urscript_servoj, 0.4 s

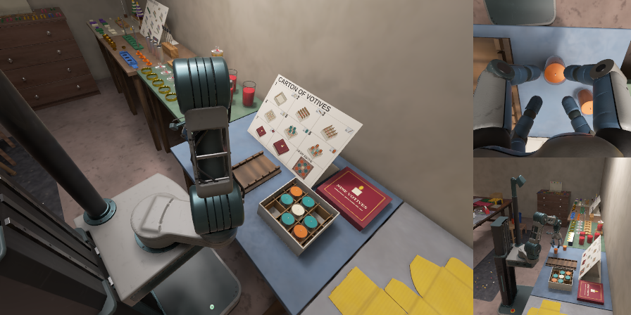R joints 51 -112 16 107 0 57 20, 341 192 108, 0 -1 -100, 76 65 0, 53, tips 0 -36 158, 36 0 157, 0 36 157, -36 0 158. Torso joints 544. Base. Camera 18 -337 694, 48 49 -73, 74 -67 4
servoj([0.8848, -1.9562, 0.2820, 1.8707, 0.0058, 0.9937, 0.3540])
rq_move(170)
set_thumb([0.000, -0.036, 0.158])
set_index([0.036, 0.000, 0.157])
set_middle([0.000, 0.036, 0.157])
set_ring([-0.036, 0.000, 0.158])
set_torso([0.544])
set_base([0.000, 0.000, 0.0000])

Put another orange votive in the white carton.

servoj([0.8737, -1.9598, 0.2914, 1.8655, -0.0006, 0.9840, 0.3722])
set_base([0.000, 0.000, -0.0002])
